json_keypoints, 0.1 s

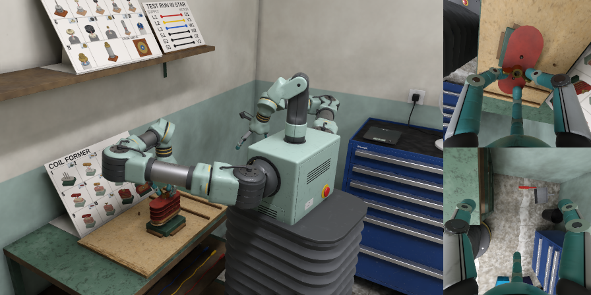R 430 -356 205, 39 -14 -91, -28 -96 2, 142, tips 0 -82 147, 71 41 147, -71 41 147. L 454 154 161, -1 0 -100, 55 84 -1, 34, tips 0 25 147, 21 -14 147, -22 -12 146. Camera -520 998 878, 59 -71 -39, -76 -65 1
{"right": {"points": [383.7, -339.8, 314.5, 453.2, -278.5, 203.3, 407.7, -434.0, 207.2], "thumb": [0.0, -81.9, 146.6], "index": [70.8, 40.8, 146.7], "middle": [-70.8, 40.8, 146.7]}, "left": {"points": [454.7, 154.1, 280.9, 468.5, 176.7, 160.7, 438.8, 131.3, 161.0], "thumb": [0.0, 25.1, 146.8], "index": [21.2, -13.5, 146.7], "middle": [-21.8, -12.4, 146.3]}}

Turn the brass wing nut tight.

{"right": {"points": [383.7, -339.7, 314.5, 453.2, -278.3, 203.3, 407.7, -433.9, 207.2], "thumb": [0.0, -81.8, 146.7], "index": [70.7, 40.8, 146.8], "middle": [-70.7, 40.8, 146.8]}, "left": {"points": [446.2, 153.4, 280.9, 471.2, 161.7, 160.8, 420.4, 144.3, 161.1], "thumb": [0.0, 24.9, 146.7], "index": [22.4, -13.1, 146.5], "middle": [-21.2, -11.9, 146.6]}}
